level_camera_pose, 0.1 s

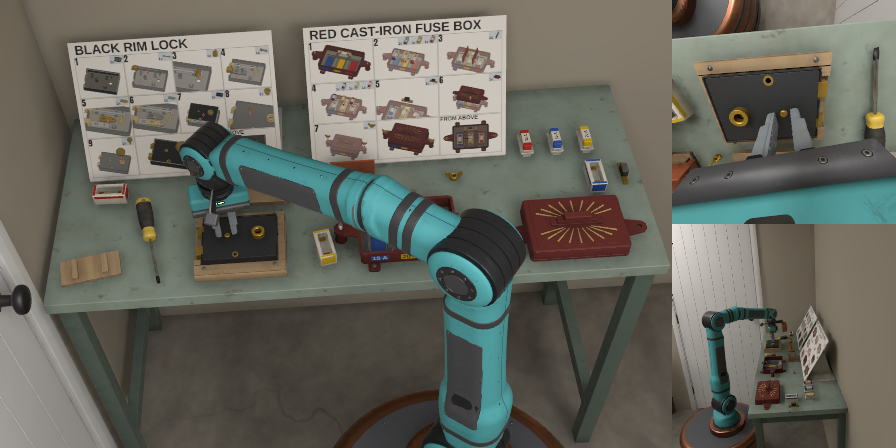R -275 1450 1143, 0 100 -1, -98 0 -21, 20. Camera 1521, -3 78 62, 100 4 0
R431863536500600499402500479020

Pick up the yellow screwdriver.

R429858537499600502407500463020
